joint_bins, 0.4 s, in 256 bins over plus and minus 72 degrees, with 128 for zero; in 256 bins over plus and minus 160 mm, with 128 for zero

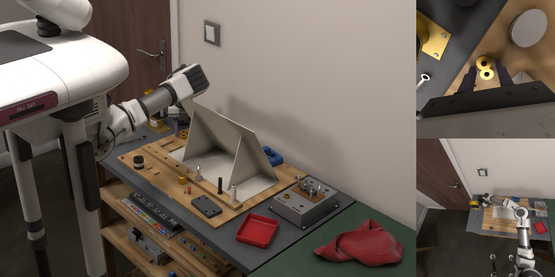R joints 8 102 -121 73 -67 65 11, 805 243 25, -1 0 -100, 72 -69 0, 44. Torso joints 670. Base. Camera -409 -1055 1018, 63 60 -50, 69 -72 0

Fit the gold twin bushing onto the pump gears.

128 128 128 128 128 128 129 9 128 128 128 128
